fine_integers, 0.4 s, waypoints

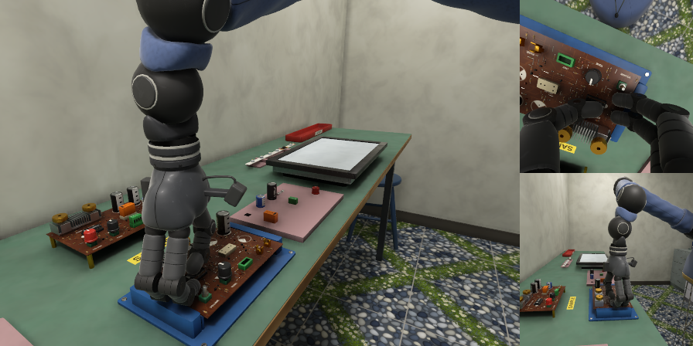R 602 282 34, 2 -2 -100, -50 86 -3, 12, tips 0 -17 155, 15 18 160, -15 18 160. Camera 279 472 311, 65 -69 -31, -73 -69 -1
60163,28207,3353,-8116,30146,-345,1192,0,-1686,15454,1517,1755,15987,-1517,1757,16020

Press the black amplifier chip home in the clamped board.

60151,28281,6052,-8287,30071,-180,2238,0,-2736,16712,1517,1858,15987,-1517,1857,16020
